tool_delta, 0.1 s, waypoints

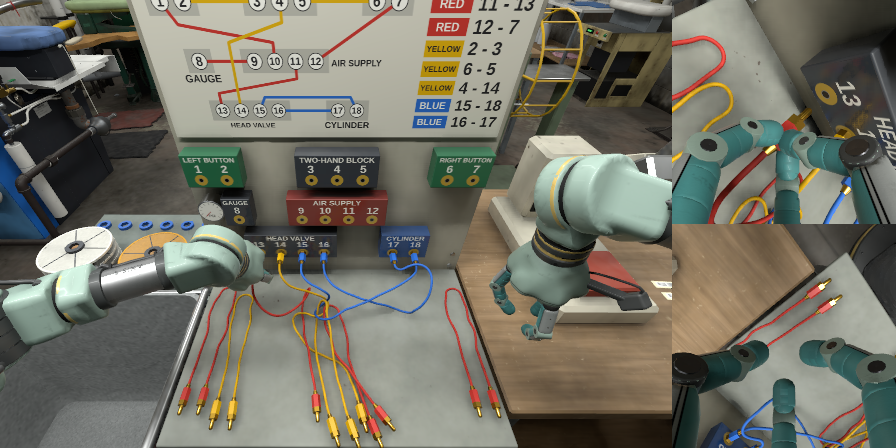R 291 433 293, 13 99 5, -93 14 -34, 27, tips 0 -21 147, 19 11 147, -19 11 147. L -178 540 479, 0 80 60, 0 -60 80, 2, tips 0 4 142, 11 -3 145, -11 -3 145. Base. Head 0 40. Camera 1532, 0 65 76, 100 0 0

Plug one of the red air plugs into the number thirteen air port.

R500500500500500499499t500500500i501500501m500500500 L500513510500500500498t500494495i482508488m518507488 B500500500 E502500
